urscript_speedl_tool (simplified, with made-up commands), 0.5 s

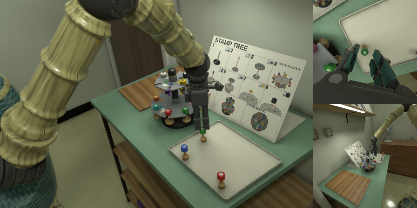R 59 682 911, 0 100 0, -8 0 -100, 40. Base. Camera 779, -8 54 84, 99 15 0

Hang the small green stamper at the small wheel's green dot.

speedl(in_tool([0.000, -0.001, 0.054, 0.00, 0.00, 0.00]), a=5)
rq_move(165)
set_base([0.000, 0.000, 0.000])
